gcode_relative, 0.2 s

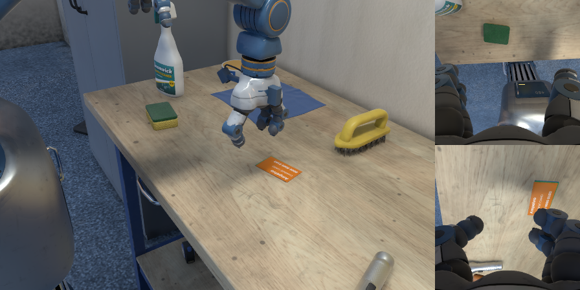R 518 -188 126, -2 0 -100, 98 22 -2, 59, tips 0 -41 112, 15 40 113, -15 40 113. L 460 120 294, 0 0 -100, 0 -100 0, 115, tips 0 72 116, 15 -71 117, -15 -71 117. Camera 120 -706 493, 44 73 -52, 85 -52 0

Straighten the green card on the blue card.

T1 G91 G1 X-16.6 Y-2.1 Z7.5 A0.0 B0.0 C0.0 S58.6
